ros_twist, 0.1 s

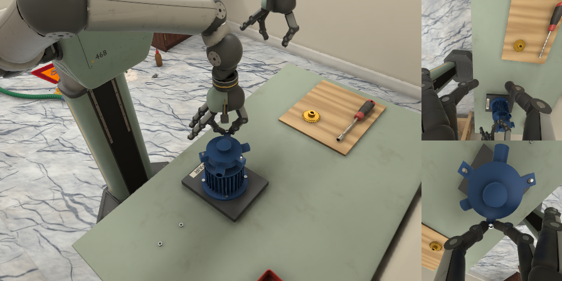R 488 48 175, 1 0 -100, -73 -68 0, 6, tips 0 -14 144, 23 94 137, 0 10 145, -23 92 138. L 433 343 291, 0 0 -100, 100 0 0, 47, tips 0 33 145, 23 -103 129, 0 -32 146, -23 -103 129. Base. Camera 869 -401 761, -48 49 -73, 75 66 -5

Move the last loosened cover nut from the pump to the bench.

right_twist: {linear: {x: 0.002, y: 0.000, z: 0.028}, angular: {x: 0.00, y: 0.00, z: 0.00}}
right_gripper: {position: 0.000}
right_thumb: {thumb_x: 0.000, thumb_y: 0.000, thumb_z: 0.000}
right_index: {index_x: 0.000, index_y: 0.000, index_z: 0.000}
right_middle: {middle_x: 0.000, middle_y: -0.010, middle_z: -0.007}
right_ring: {ring_x: 0.000, ring_y: -0.024, ring_z: 0.016}
left_twist: {linear: {x: 0.000, y: 0.000, z: 0.000}, angular: {x: 0.00, y: 0.00, z: 0.00}}
left_gripper: {position: 0.048}
left_thumb: {thumb_x: 0.000, thumb_y: 0.000, thumb_z: 0.000}
left_index: {index_x: 0.000, index_y: 0.000, index_z: 0.000}
left_middle: {middle_x: 0.000, middle_y: 0.000, middle_z: 0.000}
left_ring: {ring_x: 0.000, ring_y: 0.000, ring_z: 0.000}
cmd_vel: {linear: {x: 0.000, y: 0.000}, angular: {z: 0.00}}
